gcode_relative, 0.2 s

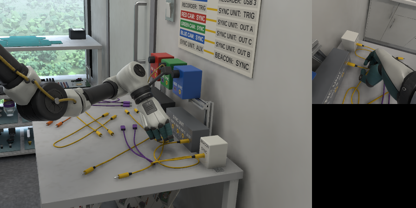R 490 -503 43, 36 -27 -89, -76 -64 -11, 5, tips 18 33 107, 18 62 107, 6 44 74, -10 41 66, -21 39 60. Base. Camera -469 -888 494, 87 39 -31, 42 -91 3

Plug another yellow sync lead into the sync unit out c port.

G91 G1 X-18.0 Y17.6 Z6.8 A0.0 B0.0 C0.0 S4.9
